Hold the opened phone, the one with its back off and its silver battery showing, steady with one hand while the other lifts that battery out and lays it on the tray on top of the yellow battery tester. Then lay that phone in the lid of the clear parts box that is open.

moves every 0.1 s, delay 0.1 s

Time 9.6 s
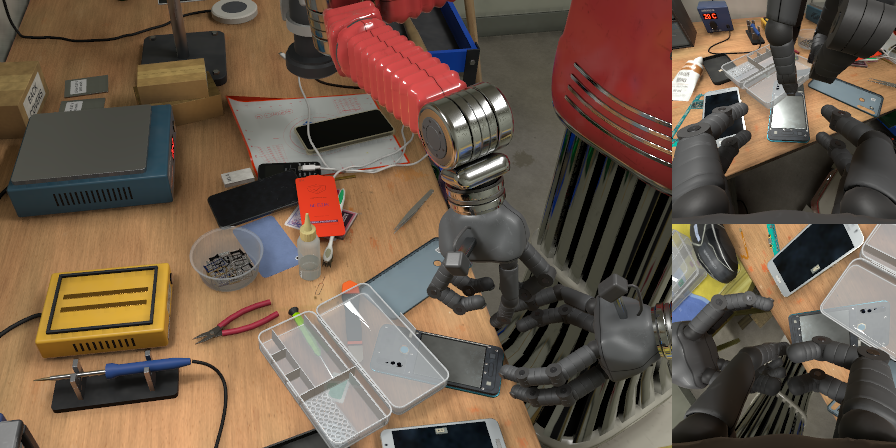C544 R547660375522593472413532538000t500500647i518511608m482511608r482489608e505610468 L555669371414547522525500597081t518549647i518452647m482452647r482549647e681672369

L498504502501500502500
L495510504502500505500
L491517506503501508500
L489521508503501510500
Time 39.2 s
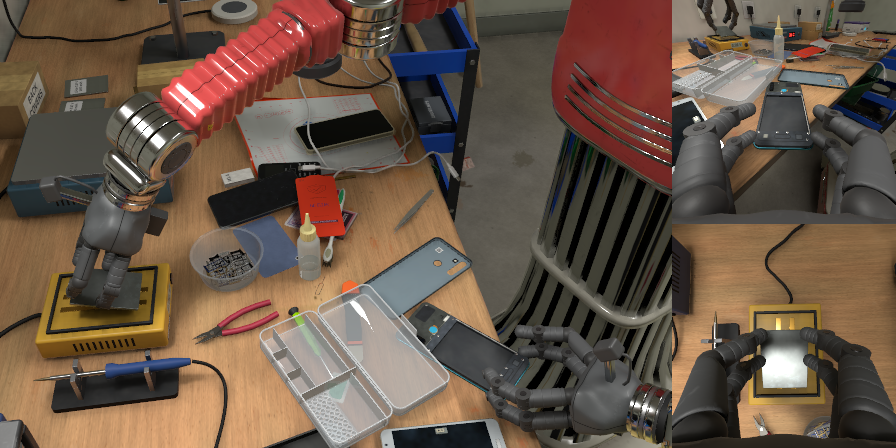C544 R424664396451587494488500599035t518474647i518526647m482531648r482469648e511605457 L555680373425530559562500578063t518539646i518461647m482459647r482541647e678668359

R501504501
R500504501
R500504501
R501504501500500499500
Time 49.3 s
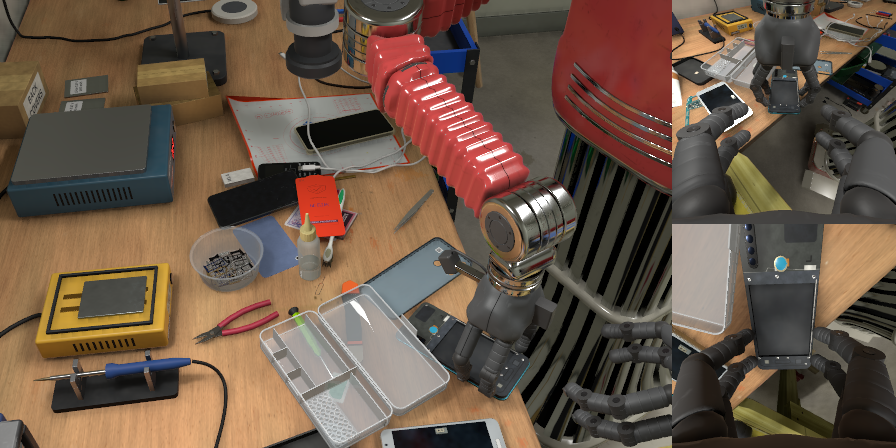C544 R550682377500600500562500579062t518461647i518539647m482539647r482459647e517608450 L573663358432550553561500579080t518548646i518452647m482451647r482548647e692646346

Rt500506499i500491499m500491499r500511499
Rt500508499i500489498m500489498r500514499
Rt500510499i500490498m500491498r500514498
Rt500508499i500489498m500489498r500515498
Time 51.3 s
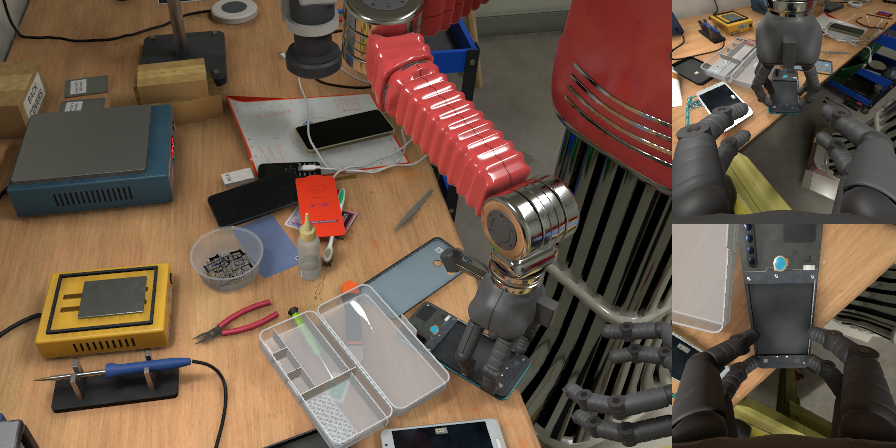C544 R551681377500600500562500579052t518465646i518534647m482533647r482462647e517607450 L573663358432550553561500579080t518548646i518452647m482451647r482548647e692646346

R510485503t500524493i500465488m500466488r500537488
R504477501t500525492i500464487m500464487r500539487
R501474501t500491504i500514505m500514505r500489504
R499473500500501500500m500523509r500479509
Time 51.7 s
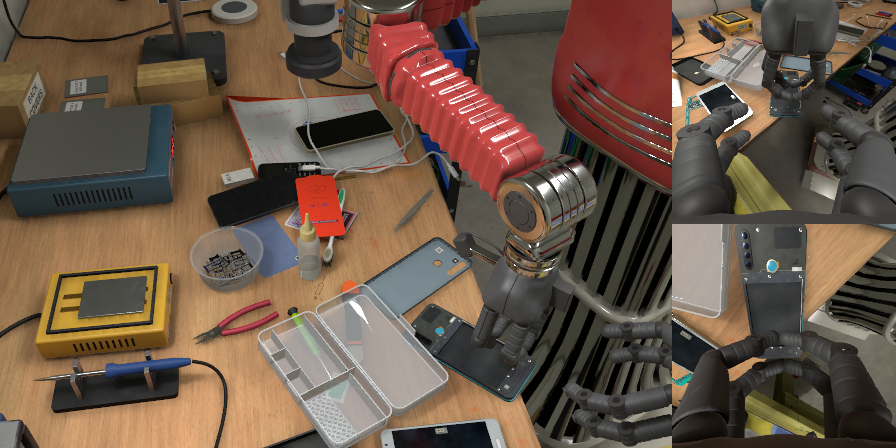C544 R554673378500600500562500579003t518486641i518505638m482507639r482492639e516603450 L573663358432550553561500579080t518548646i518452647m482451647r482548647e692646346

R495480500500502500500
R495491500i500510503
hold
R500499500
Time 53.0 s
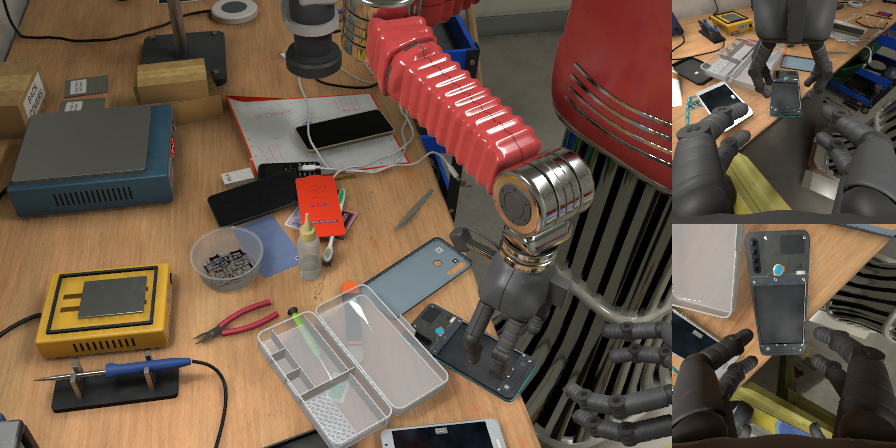C544 R552674377500600500562500578070t518457646i518543647m482543646r482457647e517604450 L573663358432550553561500579080t518548646i518452647m482451647r482548647e692646346

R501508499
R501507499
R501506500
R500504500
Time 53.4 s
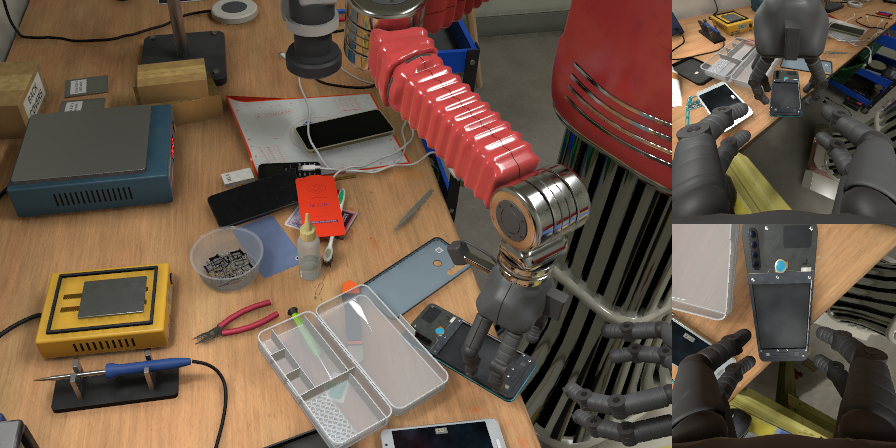C544 R552678376500600500562500579072t518456646i518544647m482544646r482456647e517606449 L573663358432550553561500579080t518548646i518452647m482451647r482548647e692646346

R500503501
hold
hold
hold
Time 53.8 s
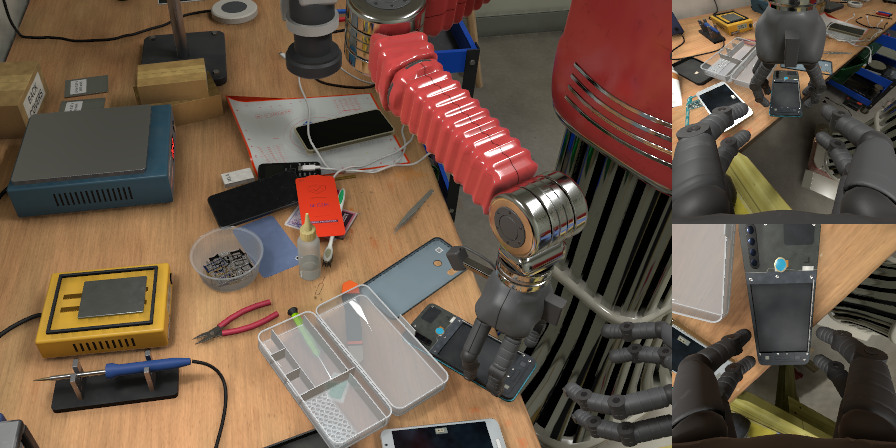C544 R552680376500600500562500579072t518456646i518544647m482544646r482456647e517607449 L573663358432550553561500579080t518548646i518452647m482451647r482548647e692646346

R501499500
R501501500500500501500
R501502500500499501500
R501503501
R500503501
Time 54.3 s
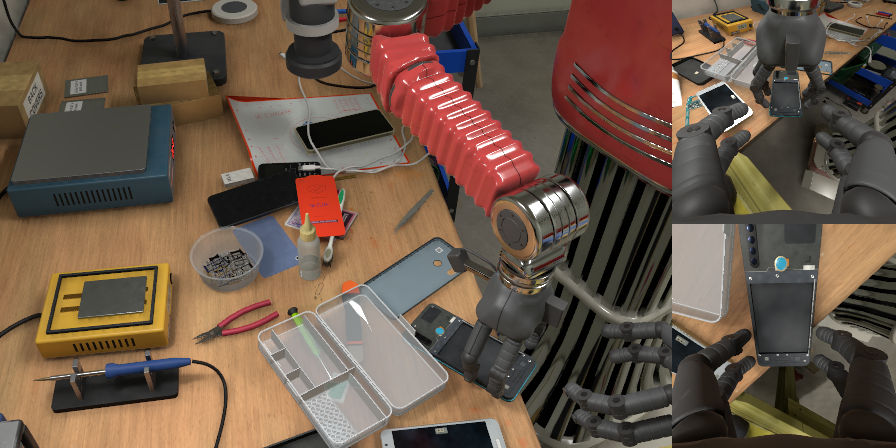C544 R552681376500600500561500579072t518456646i518544647m482544646r482456647e518607449 L573663358432550553561500579080t518548646i518452647m482451647r482548647e692646346

R500503501
R500502500
R501502500
R501502500
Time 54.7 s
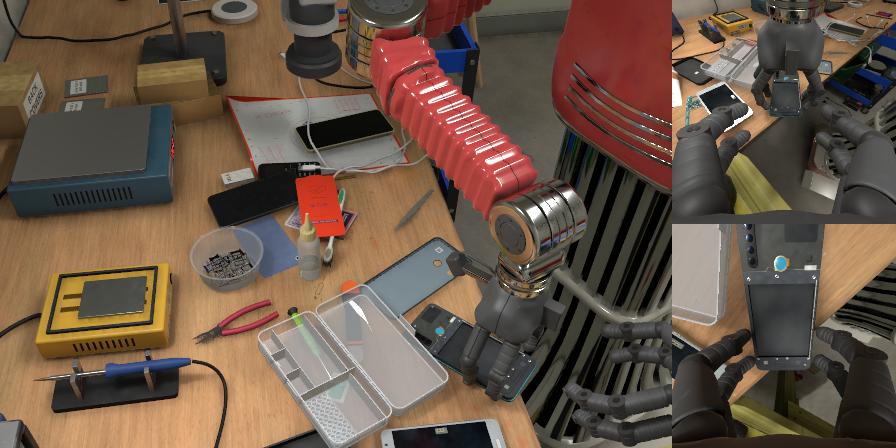C544 R552682376500600500561500579072t518456646i518544647m482544646r482456646e518608449 L573663358432550553561500579080t518548646i518452647m482451647r482548647e692646346

R500503500
R500502500
R501498501
R501498501
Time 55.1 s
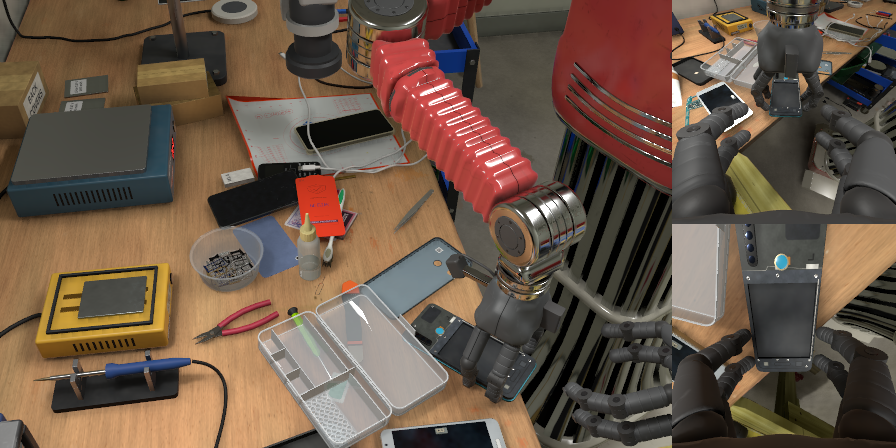C544 R552683376499600499561501579072t518456646i518544647m482544646r482456646e518608449 L573663358432550553561500579080t518548646i518452647m482451647r482548647e692646346

hold
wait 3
R500497500t500502500i500498500m500498500r500502500
R500496500t500506500i500495500m500494500r500506500
R500497500500501500500t500509500i500491500m500491500r500509500
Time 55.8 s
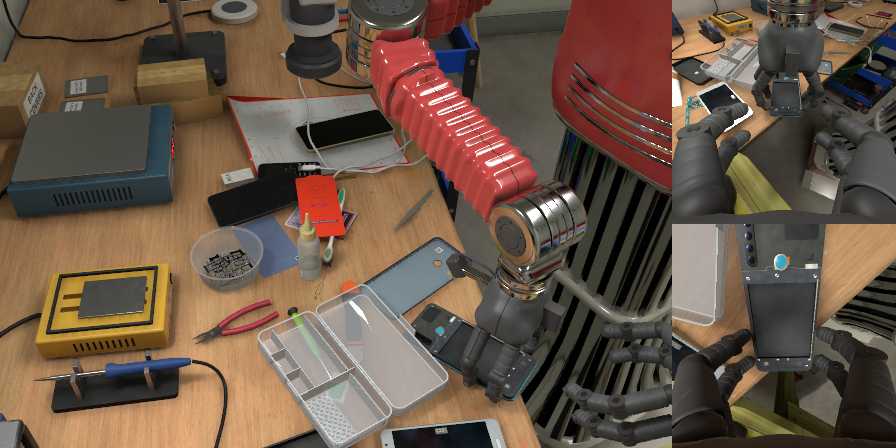C544 R552683376500600500561500579071t518457646i518543647m482543646r482456646e518608449 L573663358432550553561500579080t518548646i518452647m482451647r482548647e692646346

Rt500511500i500489500m500489500r500511500
Rt500505499i500492499m500492499r500508499
Rt500505499i500491499m500491499r500508499
hold
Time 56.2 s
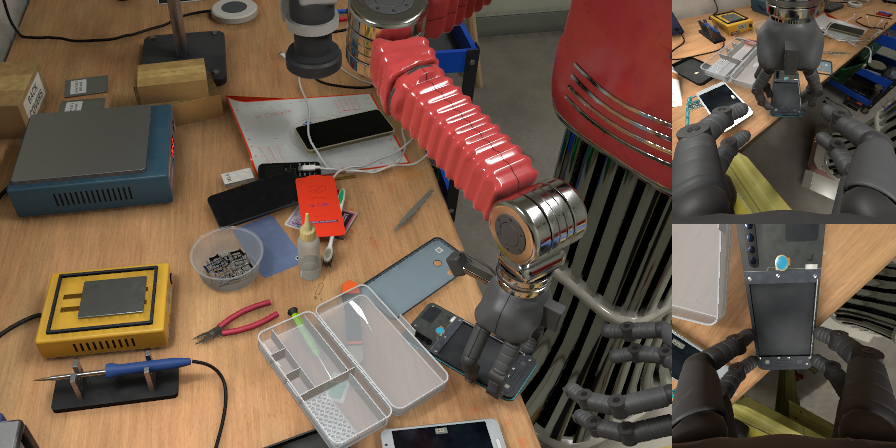C544 R552682376500600500562500579063t518461646i518540647m482540646r482460647e518608449 L573663358432550553561500579080t518548646i518452647m482451647r482548647e692646346

Ri500492499
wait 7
R500499501
hold
R500498501
hold
R501498500
R501498500t500507500i500490499m500490499r500511499
R502498500t500507500i500490499m500489499r500511499
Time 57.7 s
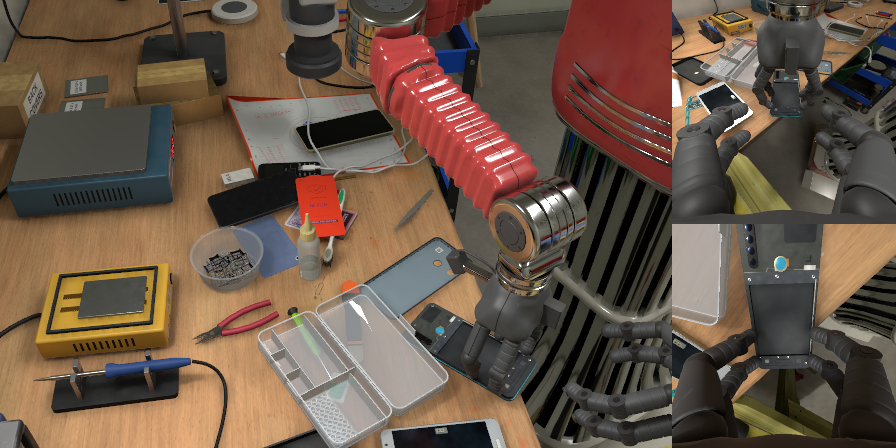C544 R552681376500600500562500579054t518465646i518535646m482535646r482464646e518608449 L573663358432550553561500579080t518548646i518452647m482451647r482548647e692646346

R502498501t500507499i500489498m500488498r500513498
R504498502t500508499i500488498m500487498r500515498
R505497502t500509498i500486497m500486497r500516497
R505497501t500510498i500485497m500484497r500518497
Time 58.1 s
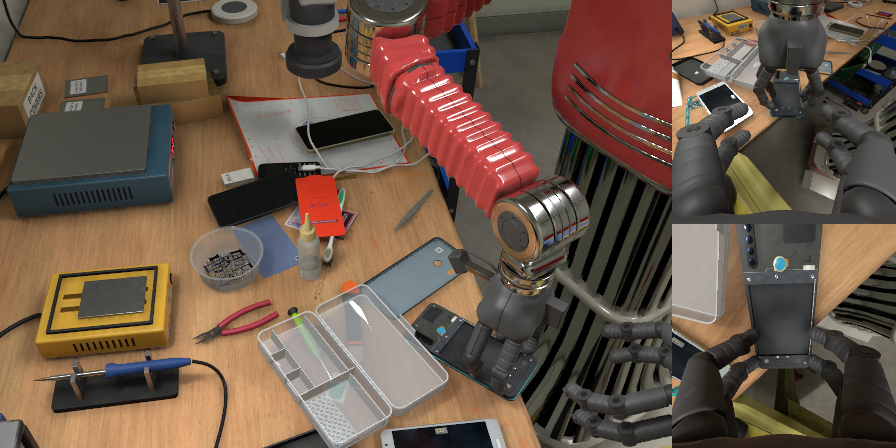C544 R553681377500600500562500579052t518466646i518535646m482535646r482463647e518607449 L573663358432550553561500579080t518548646i518452647m482451647r482548647e692646346

R504497501t500511497i500483496m500483496r500519496
R503497501t500512497i500482496m500481496r500520496
Rt500513497i500481495m500480495r500522495
Rt500514497i500479495m500478495r500523495
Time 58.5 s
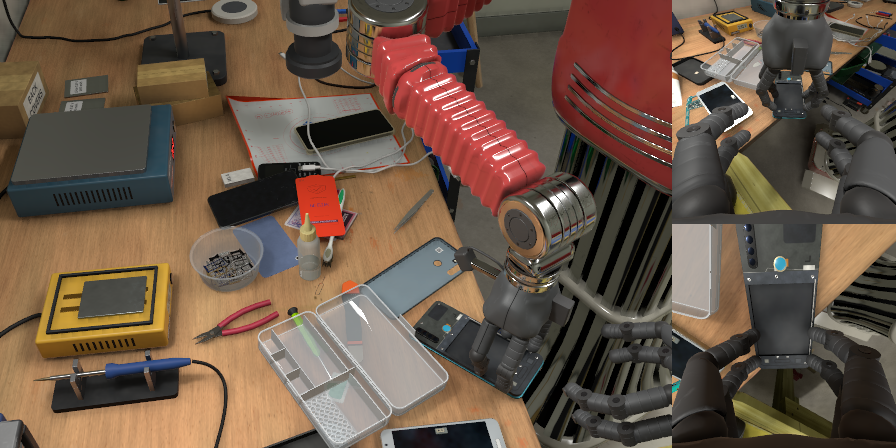C544 R555681377500600500562500579052t518466646i518535646m482535646r482463647e518607449 L573663358432550553561500579080t518548646i518452647m482451647r482548647e692646346

Rt500515496i500478494m500477494r500525494
Rt500516496i500476494m500476494r500526494
R501497501t500517496i500475493m500474493r500527493
R501496501i500474493m500473493r500529493
R501493501t500519495i500472492m500472492r500530492
R502491501i500471491m500470491r500531491
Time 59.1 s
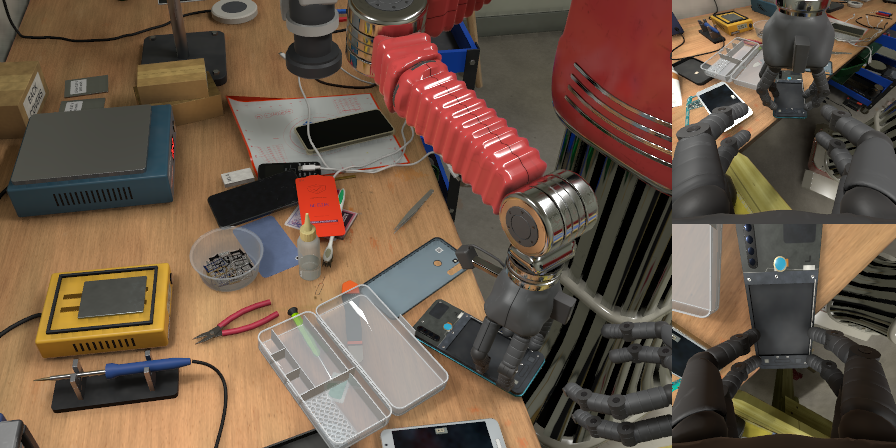C544 R555680377500600500562500579052t518466646i518535646m482535646r482464647e518607449 L573663358432550553561500579080t518548646i518452647m482451647r482548647e692646346

R502489501t500521494i500470490m500469490r500533490
R502489501i500468490m500468490r500534490
R501488500t500522493i500467489m500466489r500535489
R501487500t500523493i500466489r500536488
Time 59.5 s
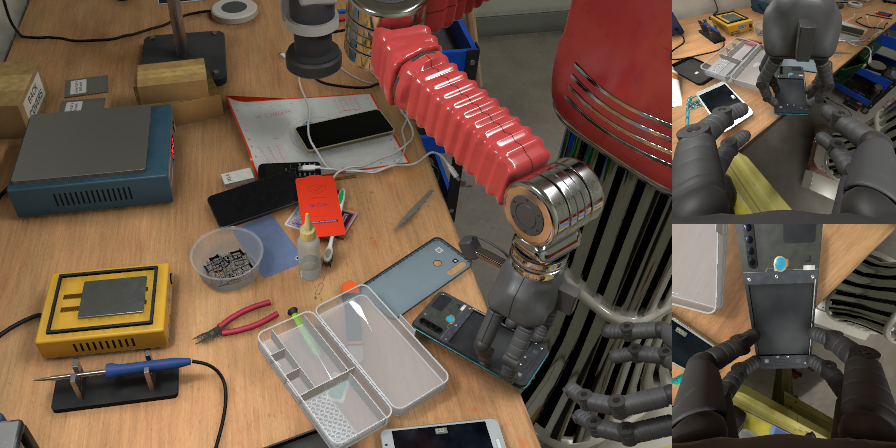C544 R556676377500600500562500579052t518466646i518535646m482535646r482464647e517604449 L573663358432550553561500579080t518548646i518452647m482451647r482548647e692646346

R501486500t500524493i500465488m500464488r500538488
R500487501t500525492i500463487m500463487r500539487
R500491501t500526492i500462486m500462486r500540486
R501494500t500527491i500461485m500460485r500541485
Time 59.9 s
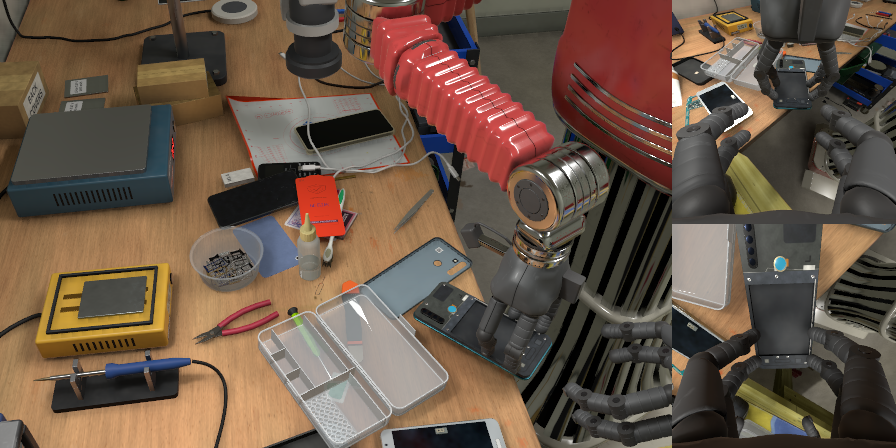C544 R555671377500600500562500579052t518466646i518535646m482535646r482464647e517602449 L573663358432550553561500579080t518548646i518452647m482451647r482548647e692646346

Rt500528490i500460484m500459484r500542484
Rt500529490i500459484m500458483r500543483
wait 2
R497498500
R493498499500502500500
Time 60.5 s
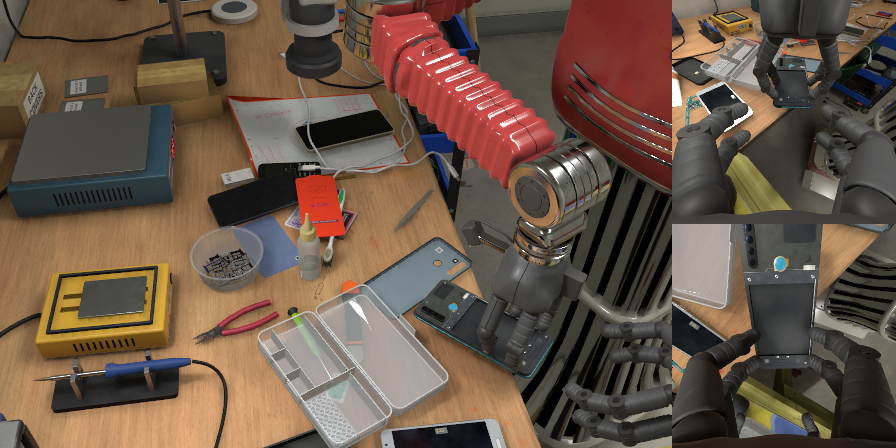C544 R556671377500600500562500579052t518466646i518535646m482535646r482464647e517602449 L573663358432550553561500579080t518548646i518452647m482451647r482548647e692646346

R486498498500504500500
R480498498500505500500
R474497497500507500500
R469497496500509500500
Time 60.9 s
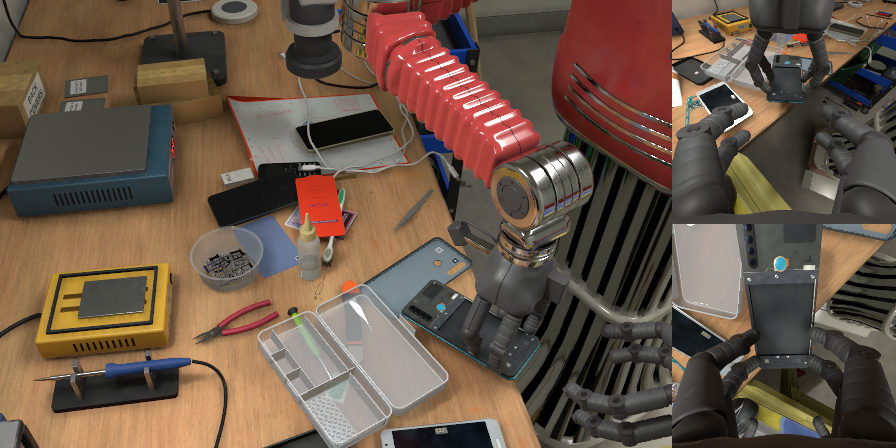C544 R549670376500600500566500575052t518466646i518535646m482535646r482464647e515602451 L573663358432550553561500579080t518548646i518452647m482451647r482548647e692646346

R467498495500509500500
R466499495500509500500
R467500496500508501500
R468501496500508501500
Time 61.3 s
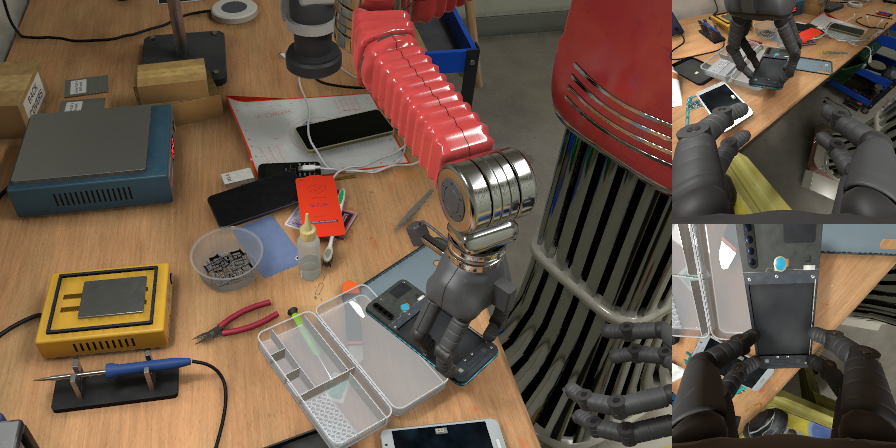C544 R534670374501600500576500566052t518466646i518535646m482535646r482464647e513602453 L573663358432550553561500579080t518548646i518452647m482451647r482548647e692646346

R472501496500508500500
R477500497500507500500
R484499498500504501500
R491499499500502501500
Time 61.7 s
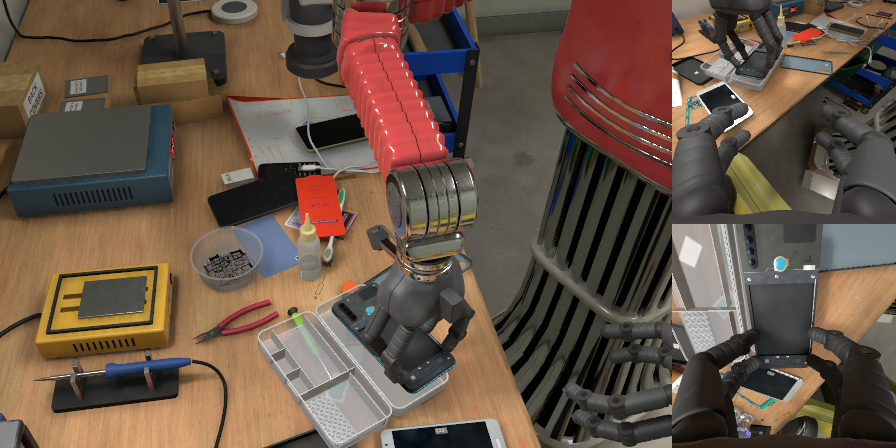C544 R523671373501600500582499557052t518466646i518535646m482535646r482464647e513603454 L573663358432550553561500579080t518548646i518452647m482451647r482548647e692646346

R496498499
R499498500
hold
hold
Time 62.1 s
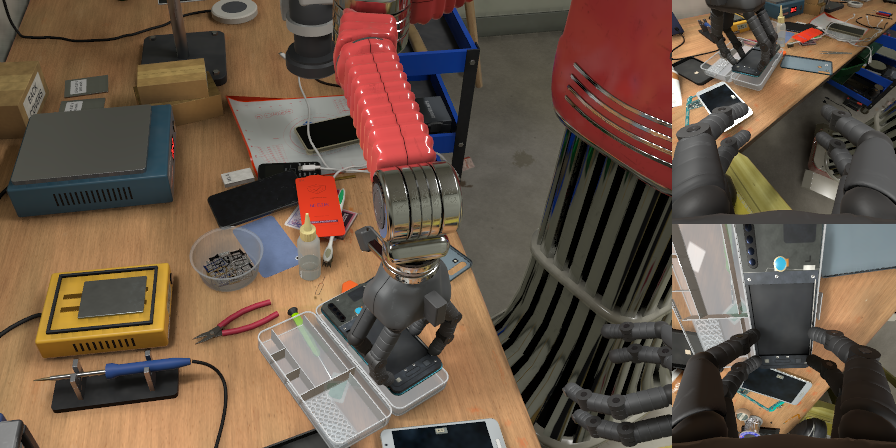C544 R521671372500600500583500556052t518466646i518535646m482535646r482464647e513603453 L573663358432550553561500579080t518548646i518452647m482451647r482548647e692646346

hold
R501500500
R501502500500501500500
R501503501
R501504501
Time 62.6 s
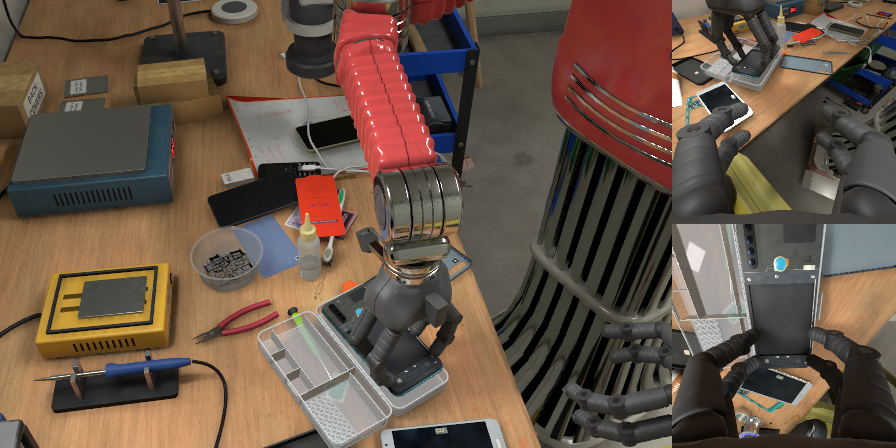C544 R521672372500600500583500556052t518466646i518535646m482535646r482464647e514604453 L573663358432550553561500579080t518548646i518452647m482451647r482548647e692646346

R501504501
R501504500
R500503500
R501503500
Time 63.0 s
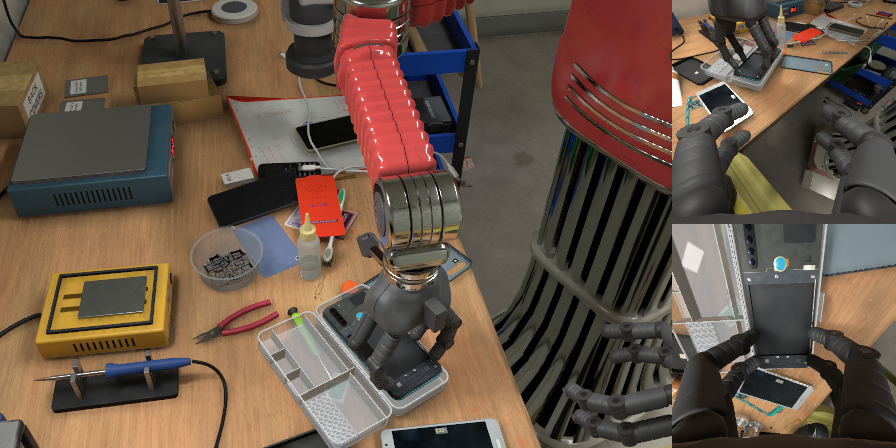C544 R521675372500600500583500556052t518466646i518535646m482535646r482464647e514605453 L573663358432550553561500579080t518548646i518452647m482451647r482548647e692646346

R501503501
R500504501
R500504501
R500503500
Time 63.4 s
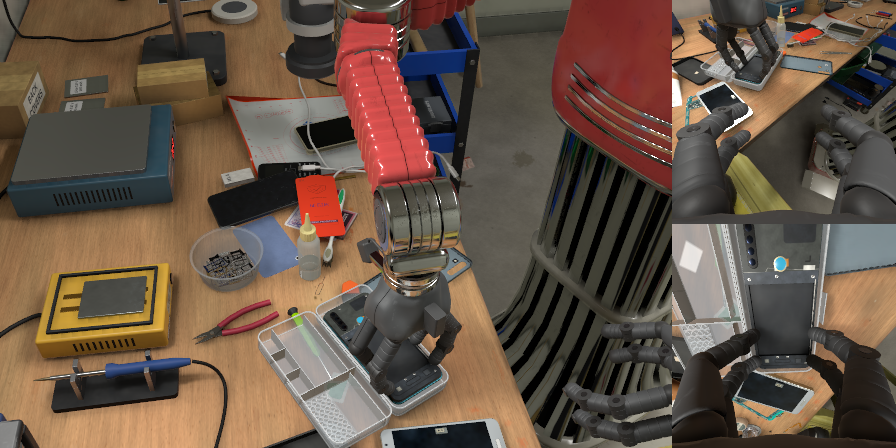C544 R521677372500600500583500556052t518466646i518535646m482535646r482464647e514606453 L573663358432550553561500579080t518548646i518452647m482451647r482548647e692646346

R500503500
R501498500
hold
hold
